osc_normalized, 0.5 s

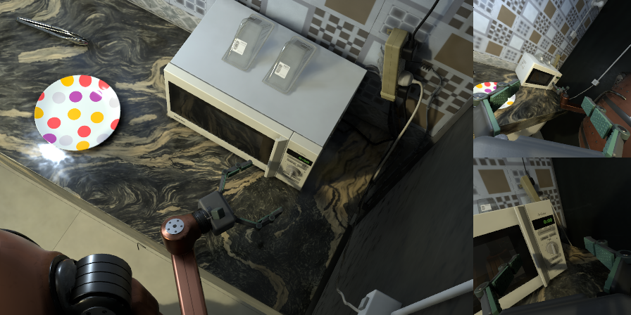R 247 -670 165, 26 -96 -3, -97 -26 0, 138. L 427 81 388, 2 -100 -7, -95 -4 32, 138. Camera -191 -361 1601, 34 -16 -92, -28 -96 7

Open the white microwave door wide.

[0.123, -0.319, 0.037, 0.000, 0.000, 0.000, -1.00, 0.000, 0.000, 0.000, 0.000, 0.000, 0.000, -1.00]
